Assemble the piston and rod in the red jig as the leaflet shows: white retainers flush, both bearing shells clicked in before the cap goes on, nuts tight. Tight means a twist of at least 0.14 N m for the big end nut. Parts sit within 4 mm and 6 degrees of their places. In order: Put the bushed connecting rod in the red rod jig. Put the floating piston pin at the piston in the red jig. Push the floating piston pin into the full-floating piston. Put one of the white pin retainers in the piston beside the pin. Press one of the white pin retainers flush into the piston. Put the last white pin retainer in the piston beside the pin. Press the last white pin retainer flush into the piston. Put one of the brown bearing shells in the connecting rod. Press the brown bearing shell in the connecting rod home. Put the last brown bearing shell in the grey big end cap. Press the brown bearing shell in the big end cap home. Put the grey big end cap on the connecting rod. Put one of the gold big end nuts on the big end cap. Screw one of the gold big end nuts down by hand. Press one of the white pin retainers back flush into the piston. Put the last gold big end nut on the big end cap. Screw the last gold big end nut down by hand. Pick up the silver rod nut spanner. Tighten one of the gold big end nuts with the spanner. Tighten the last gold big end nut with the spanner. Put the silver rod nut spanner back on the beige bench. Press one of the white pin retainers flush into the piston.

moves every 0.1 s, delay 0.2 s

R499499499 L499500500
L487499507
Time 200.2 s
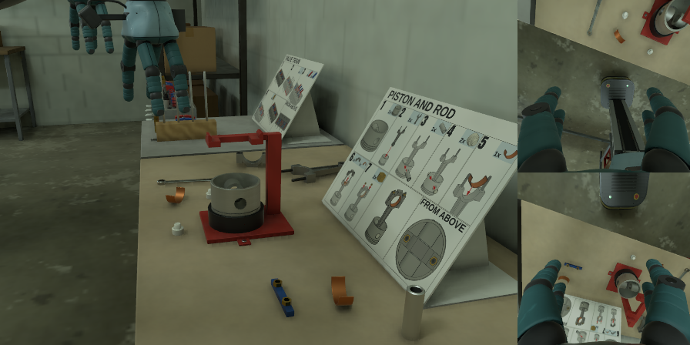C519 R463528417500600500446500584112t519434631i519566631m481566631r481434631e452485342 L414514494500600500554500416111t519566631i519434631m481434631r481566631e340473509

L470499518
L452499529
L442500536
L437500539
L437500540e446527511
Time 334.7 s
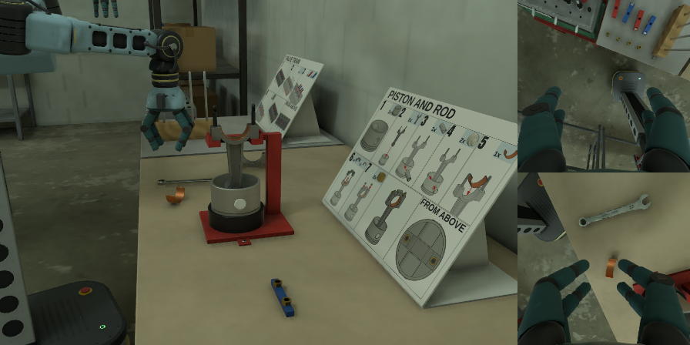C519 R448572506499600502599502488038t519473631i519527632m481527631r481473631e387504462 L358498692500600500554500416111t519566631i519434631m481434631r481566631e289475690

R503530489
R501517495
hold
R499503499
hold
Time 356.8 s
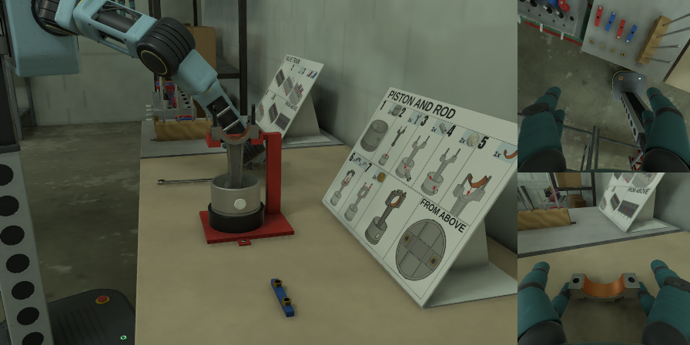C519 R495593566503534594600500497112t519418622i519574626m481552632r481449632e453515487 L377498679500600500556500417111t519566631i519434631m481434631r481566631e307475676

Ri500507496
Ri500506496
Ri500506496
hold
hold
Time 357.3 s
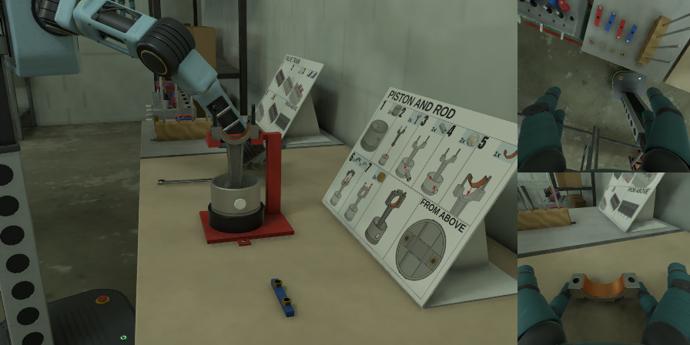C519 R495593566503534594600500497112t519408615i519588618m481552632r481449632e453515487 L377498679500600500556500417111t519566631i519434631m481434631r481566631e308475676

R499493500
R499485500
R499473500
R498464499500500499500
R492456500501498496500
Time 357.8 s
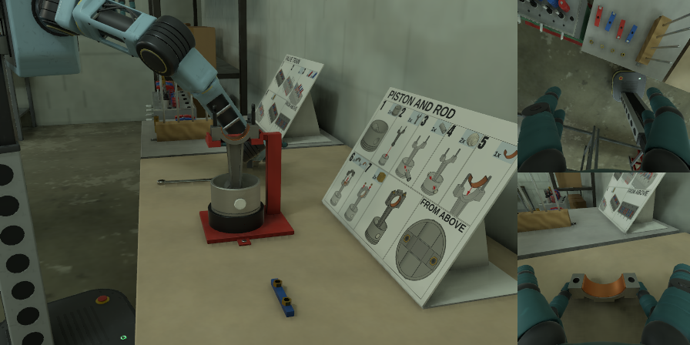C519 R495591566503535594600501497112t519408615i519592615m481552632r481449632e453514486 L377498679500600500556500417111t519566631i519434631m481434631r481566631e307475676

R484452500502495491500
R468452501505490482500
R453455501507485473500
R441459502509482465500
R433462502510480461500
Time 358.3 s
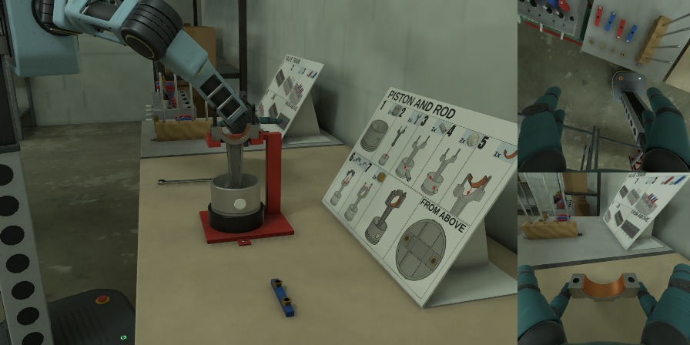C519 R489575566502532595599489502112t519408615i519592615m481552632r481449632e449505476 L377498679500600500556500417111t519566631i519434631m481434631r481566631e307475676

R431465502512480459500
R429467501513481459500
R430468501514482458500
R430468501515483458500
R431469501516484458500
